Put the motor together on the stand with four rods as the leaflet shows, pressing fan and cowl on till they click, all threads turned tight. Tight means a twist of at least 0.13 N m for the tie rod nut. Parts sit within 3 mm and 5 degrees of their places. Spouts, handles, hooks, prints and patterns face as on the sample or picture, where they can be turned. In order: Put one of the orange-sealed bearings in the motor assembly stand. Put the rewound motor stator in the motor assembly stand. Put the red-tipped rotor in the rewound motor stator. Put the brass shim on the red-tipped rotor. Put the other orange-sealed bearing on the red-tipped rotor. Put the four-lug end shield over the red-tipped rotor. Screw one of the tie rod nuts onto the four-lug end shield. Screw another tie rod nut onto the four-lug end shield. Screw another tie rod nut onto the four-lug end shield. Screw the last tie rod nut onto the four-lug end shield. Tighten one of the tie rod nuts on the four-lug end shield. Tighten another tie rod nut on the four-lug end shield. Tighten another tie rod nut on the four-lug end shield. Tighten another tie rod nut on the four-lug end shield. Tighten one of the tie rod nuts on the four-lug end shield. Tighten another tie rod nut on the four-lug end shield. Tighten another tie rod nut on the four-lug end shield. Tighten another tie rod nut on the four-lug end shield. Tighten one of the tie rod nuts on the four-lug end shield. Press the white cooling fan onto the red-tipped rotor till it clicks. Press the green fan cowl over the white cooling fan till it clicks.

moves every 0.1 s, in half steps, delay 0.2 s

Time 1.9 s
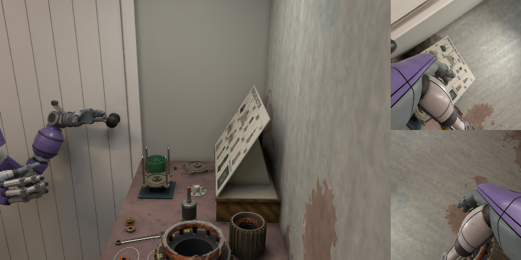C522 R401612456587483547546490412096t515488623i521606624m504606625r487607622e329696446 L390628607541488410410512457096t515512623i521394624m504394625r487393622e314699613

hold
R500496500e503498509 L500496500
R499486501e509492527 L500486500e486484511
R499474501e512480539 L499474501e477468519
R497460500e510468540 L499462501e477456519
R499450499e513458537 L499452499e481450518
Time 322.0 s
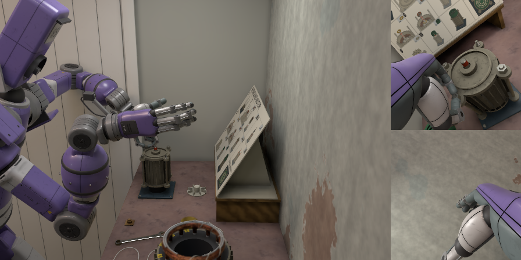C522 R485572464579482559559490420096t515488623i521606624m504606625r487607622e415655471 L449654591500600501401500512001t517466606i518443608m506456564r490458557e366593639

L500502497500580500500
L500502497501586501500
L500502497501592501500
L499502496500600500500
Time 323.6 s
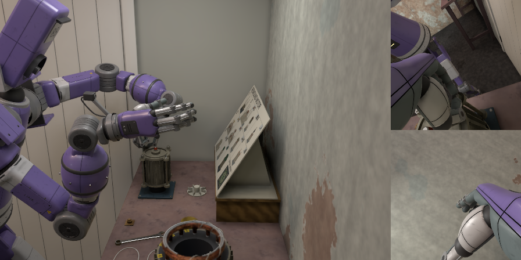C522 R485572464579482559558490419096t515488623i521606624m504606625r487607622e414655472 L448654589500600499599500510002t518466606i518444608m506455562r490457556e410589617

L500500500503520500500
hold
hold
Lt499495498i501506497
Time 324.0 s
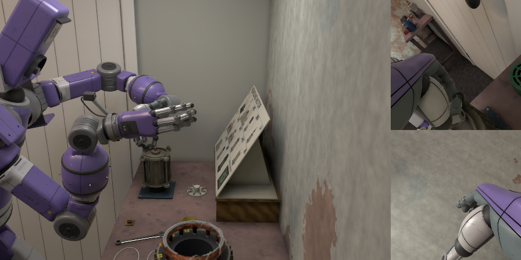C522 R485572464579483559559490420096t515488623i521606624m504606625r487607622e414655472 L448654589499600500596501473002t518466606i518444608m506455562r490457556e412587615

L500498500t500499499i500502499
L500496500t500501500i500499500
L500494500500496500500t500502500i500498500
L500496500500478500500t500503500
L501498501501456499500t500503500i500497500m500500501
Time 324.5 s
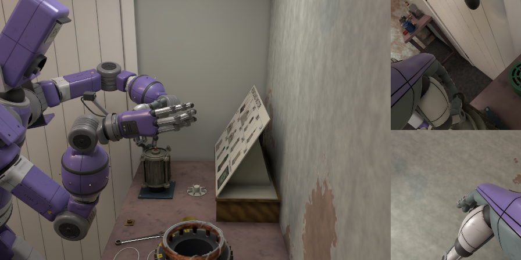C522 R485572464579482559559490420096t515488623i521606624m504606625r487607622e414655471 L448653589499600500596501473002t518467606i518443609m506455562r490457556e412587615

L503500500500428500500t500503500i499494500m500501505r500502505
L503500500500408500500t499501500m500501506r500503506e475504523
L503502500500398500500i499497499m500500506r500502507
L503500500499396499500m500500506r500500505
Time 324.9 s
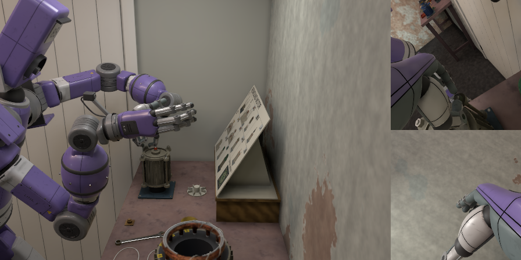C522 R485572464579482559559490420096t515488623i521606624m504606625r487607622e414655471 L448653589499600500600501504008t518470606i518439608m506455564r490458557e411589616

L501500501499396499500m500500505r500500504e441508548
L501500501500396500500m500501504
L501500501500396500500m500500502e424498548
L501500501500400500500
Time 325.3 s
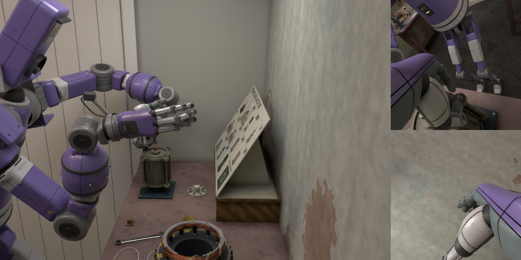C522 R485572464579483559559490420096t515488623i521606624m504606625r487607622e414655471 L449653589500600500570500572009t517470606i518436608m506456572r490460565e402590625

L501500501500396497500
L500500503500396497500
L500498503499398499500
L500498503499400499500
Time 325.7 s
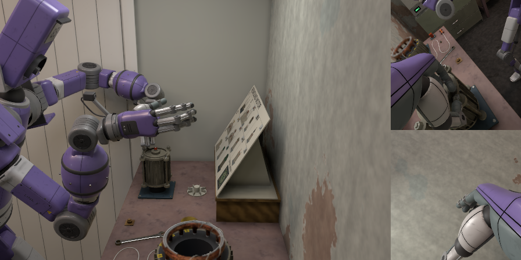C522 R485572464579482559559490420096t515488623i521606624m504606625r487607622e414655471 L449653589499600501500499600009t517470606i518436608m506456574r490460566e385591634

L499500501499408499500
L499500501500412500500
L499500501500416500500
L500500500500418500500
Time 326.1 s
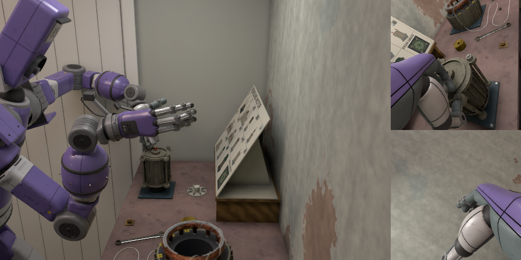C522 R485572464579482559559490420096t515488623i521606624m504606625r487607622e414655471 L449653590500600500434499575009t517470606i518436608m506456574r490460566e369593639

L500500500500418500500
L499498501501414499500
L499498501501408499500e541488494
L501498501501404499500
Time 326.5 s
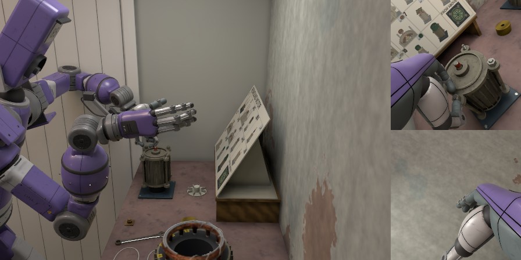C522 R485572464579482559559490420096t515488623i521606624m504606625r487607622e414655471 L449653590499600500403499524009t517470606i518436608m506456574r490460566e365594639

L501500501500398500500e590474478
L499502501500408500500
L499500501501428499500
L499498501503454500500
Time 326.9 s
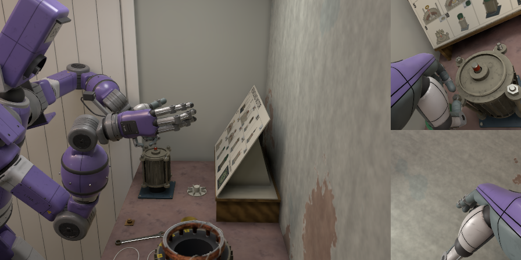C522 R485572464579483559558490419096t515488623i521606624m504606625r487607622e415655472 L448653590499600499410499456009t517470606i518436608m506456574r490460566e377591637

L499500501501480501500
hold
hold
L500502500t500497500i500503500
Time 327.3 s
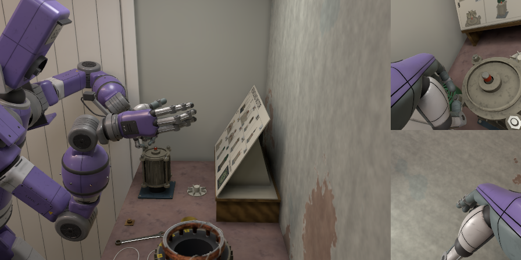C522 R485572464579483559559490419096t515488623i521606624m504606625r487607622e415655471 L448653591500600500432500427009t517470606i518436608m506456574r490460566e388589633

L501504499500498500500t500495500i500505500
L500504500
L500504500t500497500i500505500
L500502500500498500500t500499500i500505500
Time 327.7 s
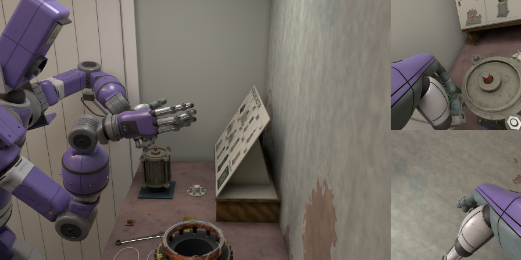C522 R485572464579483559559490420096t515488623i521606624m504606625r487607622e415655471 L448653591500600500432500426004t517467606i518439608m506456574r490460566e388589632

L500502500500502500500t500503500i501505500
L500504500500522500500t500501499i500501499
L500504500499546501500t501497498i501503497m500500498r500499498
L501502499499576501500t501493497i501506496m500500497r500500497e424510528
